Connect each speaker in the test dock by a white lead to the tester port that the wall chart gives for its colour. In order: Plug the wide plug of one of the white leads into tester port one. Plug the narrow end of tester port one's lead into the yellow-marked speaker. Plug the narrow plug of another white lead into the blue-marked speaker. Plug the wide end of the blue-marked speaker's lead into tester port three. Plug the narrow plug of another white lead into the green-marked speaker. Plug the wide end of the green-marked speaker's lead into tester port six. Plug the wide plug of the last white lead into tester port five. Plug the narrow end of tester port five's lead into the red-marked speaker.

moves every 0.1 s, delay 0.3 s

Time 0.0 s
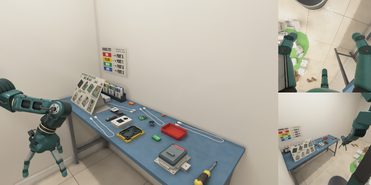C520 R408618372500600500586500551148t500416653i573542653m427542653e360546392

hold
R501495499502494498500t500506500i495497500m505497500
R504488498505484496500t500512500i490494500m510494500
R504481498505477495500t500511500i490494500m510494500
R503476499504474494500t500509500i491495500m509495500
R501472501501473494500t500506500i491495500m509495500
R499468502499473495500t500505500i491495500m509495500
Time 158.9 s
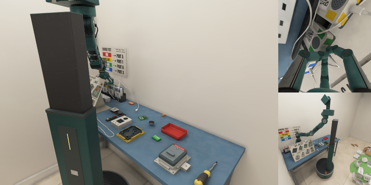C520 R427605623544579543556439556002t500504641i511506651m489506651e417542542

R499498500
hold
hold
hold
Rt500503498i480488487m520488487
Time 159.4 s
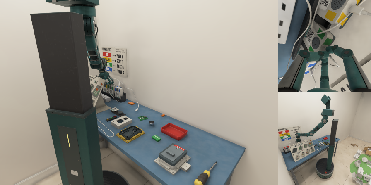C520 R427605623544579543556439555002t500504641i511506651m489506651e417542543

Rt500499500i499500500m501500500
Ri501500500m499500500
Rt500498500i501500499m499500499
Rt500498500i501500499m499500499
hold
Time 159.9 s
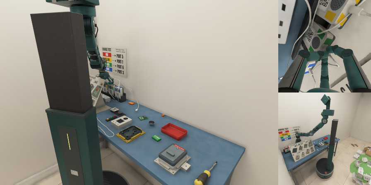C520 R427605623544579543556439556004t500503641i512507652m488507652e417542543

hold
hold
hold
Rm501499499
hold
R500501499
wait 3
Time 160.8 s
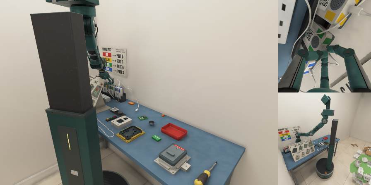C520 R427605623544579543556439555005t500501641i514508652m486508651e417542543

R498490498i499499499
R496479496501500499500
R493469495503499497500
R492464495505498494500t500492506i501501501m499501501
R499458496509497490500t500487508i502501501
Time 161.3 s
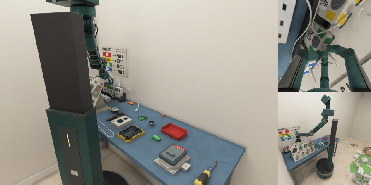C520 R426603623544579543556439556005t500501641i514508651m487508651e417542542

R509456495512497486500t500483509i505503502m495503502
R523460491511496484500t500484506i506504501m494504501
R536467485509497483500t500489503
R544476479506498485500t500493501
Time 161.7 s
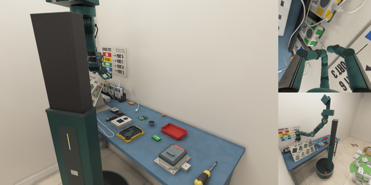C520 R424588621548571551549430552008t500494646i514508651m486508651e415547537

R547483474503498486500t500497501
R547488470501499487500
R545492467499500488500t500502500i498499500m502499500
R543495464497500489500t500503499i495497498m504498499
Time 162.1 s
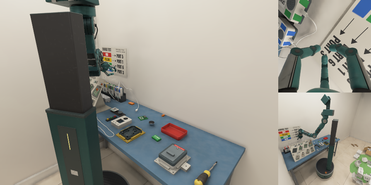C520 R438573615559552562529415543028t500478652i520511652m481511652e417554527

R542498462496500490500t500510496i486492494m513493494
R540500460494500490500t500502499i498499499m502499499
R537501458493500491500t500507497i492496496m508495496
R535504456492500492500t500496502i506504503m494503503
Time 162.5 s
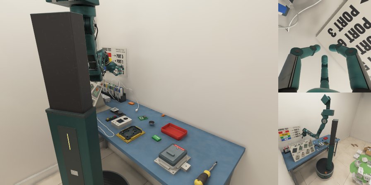C520 R457569601566542563514412545026t500479652i518511652m482511652e422560515

R533506455490499492500m495503503
R530510454488499494500t500495503
R527514454487499496500
R525521456484499498500
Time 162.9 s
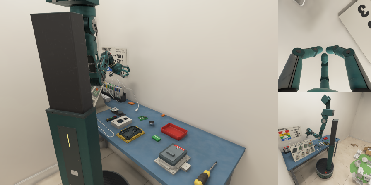C520 R474569583570539559502416554011t500485650i511506649m489507649e425565502

R523528459482498500500
R520536465481497503500
R517542472481497507500
R514547480481497511500
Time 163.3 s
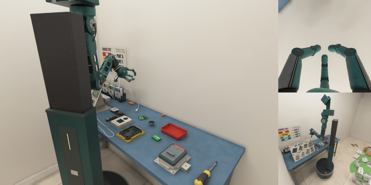C520 R486575564571546553495428569023t500480653i517510652m483510652e425566490

R512550487481497514500
R510552492482497517500
R508552495483497519500
R505548498484498522500
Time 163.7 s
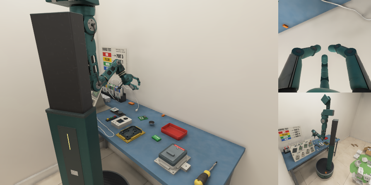C520 R493593551563566541497449586023t500480653i517510652m483510652e426567487

R503542499486499523500
R501533500487500523500
R499525500489500522500
R499513500493500514500
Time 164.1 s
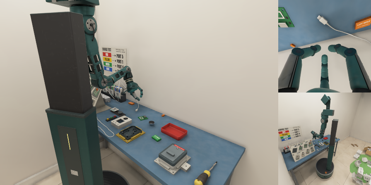C520 R496616548540589524503473596023t500480653i517510652m483510652e434565498

hold
hold
hold
R499500500
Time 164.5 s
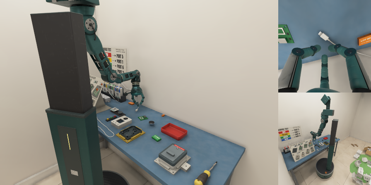C520 R496628547512599510508489599023t500480653i517510652m483510652e447558510

hold
R500504501e500503500
R500508500e500507500
R500508500e500508500
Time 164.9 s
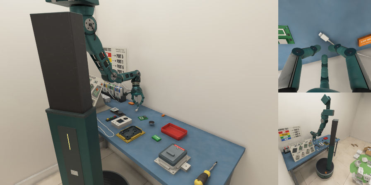C520 R495627547512599509509490599023t500480653i517510652m483510652e447558510

hold
hold
hold
hold
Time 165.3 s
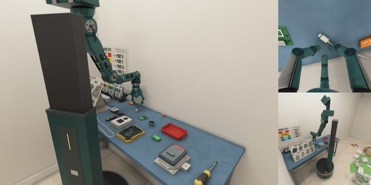C520 R495630547512599509509490599023t500480653i517510652m483510652e447561510

R497505500496504504500
R494510499492508507500
R493512500490510508500
R493512500491510507500
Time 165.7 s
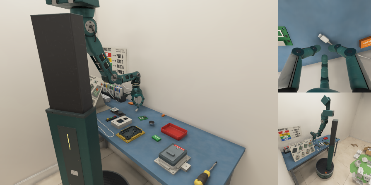C520 R495631547511599509509490599023t500480653i517510652m483510652e447561510

R495510500494506505500
R497507499
R499506499
R500505500
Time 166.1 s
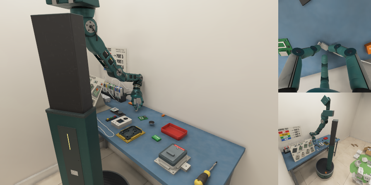C520 R492636547501600495523505597023t500480653i517510652m483510652e455553520

R500505500
R500504500
R500503500
hold
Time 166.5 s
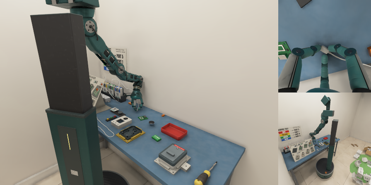C520 R491638546500600494523506597023t500480653i517510652m483510652e458550523

hold
hold
Ri499499500m502499500
Ri497498501m504498501
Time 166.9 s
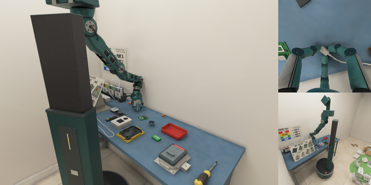C520 R491639546500600494524506597024t500479653i517510652m483510652e459549524

Rm504498500
Ri496498500m505497500
Ri499499499m502499499
Rt500504498i495497497m506497497
R500501500
R500498500
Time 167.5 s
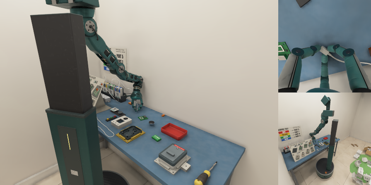C520 R491639546500600494524506597020t500479653i515509653m485509653e459549524

R500495500
R500492500
R500491500
R500494500t500501500
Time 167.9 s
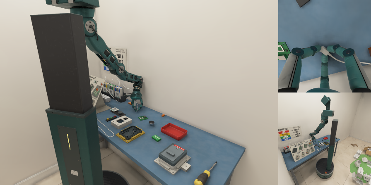C520 R491639546500600494523506597018t500481652i515508652m486508653e458550523

hold
hold
hold
R500497500505498496500
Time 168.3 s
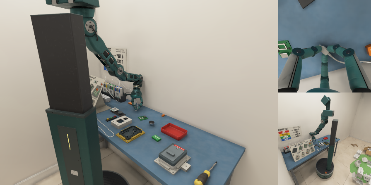C520 R491636546500600494523506597017t500483651i515508652m486508653e456552521

R499494499510496492500
R497492496513494491500
R498488495516494489500
R499483492519495487500
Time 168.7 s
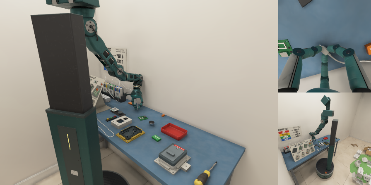C520 R492635547502600497523503597017t500483651i515508652m486508653e454554519

R498474491521497486500
R495464491523498485500
R490455493522499485500
R486449495521500486500
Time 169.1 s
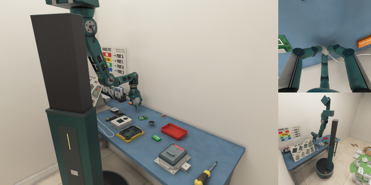C520 R492630545517596520513478597017t500483651i515508652m486508653e440565502

R484448502520501488500
R482449509519503490500
R480454519518505494500
R478460529517506499500
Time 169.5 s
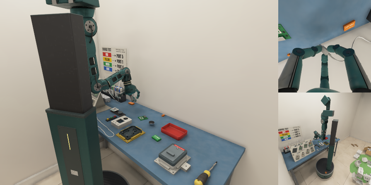C520 R488611543536580549503447585017t500483651i515508652m486508653e424569483

R476470538516507503500
R474480544513507506500
R472490548510507508500
R471497550507507509500
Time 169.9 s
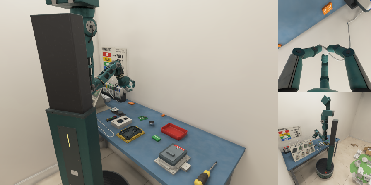C520 R480591551546561564503427568017t500483651i515508652m486508653e419569477

R469501549505507510500
R466504547503507510500
R463506545501506510500
R461508542499506509500
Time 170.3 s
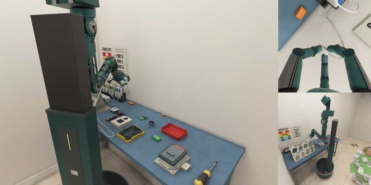C520 R468585570548556568518418555017t500483651i515508652m486508653e424569486

R459509539498506509500
R457511537497505509500
R456516533495504510500
R457521529493504510500
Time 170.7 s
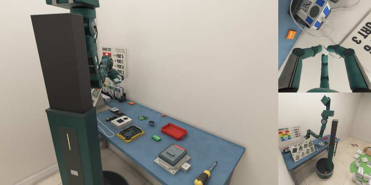C520 R453587590547561564534421550017t500483651i515508652m486508653e425567503

R461528523491504511500
R466536517488504511500
R474541508486503512500
R483543499485503512500
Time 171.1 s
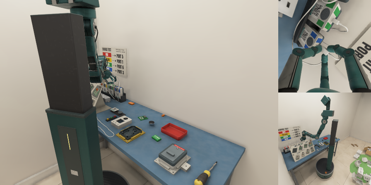C520 R434595604544571555548430552017t500483651i515508652m486508653e421561518

R492540492487502511500
R498533488489501509500
R501522490493501506500
R501509495
